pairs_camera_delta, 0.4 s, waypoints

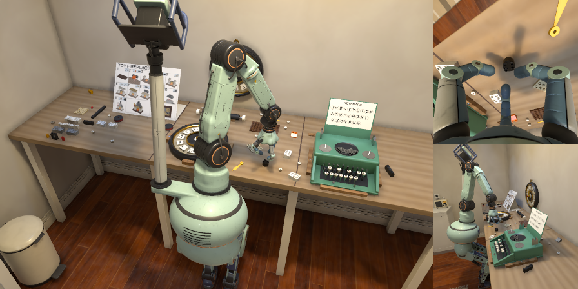R 237 51 1597, 2 80 61, -29 -58 77, 34, tips 0 -28 134, 21 12 131, -20 12 132. Base. Camera 1858, -2 -80 -60

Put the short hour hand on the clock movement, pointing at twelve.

position x=-1 y=+0 z=+0 grip=-1 thumb thumb_x=+0 thumb_y=+4 thumb_z=-2 index index_x=+1 index_y=+0 index_z=+1 middle middle_x=-2 middle_y=+1 middle_z=+1 | base forward=-5 left=+61 turn_left=+0.0
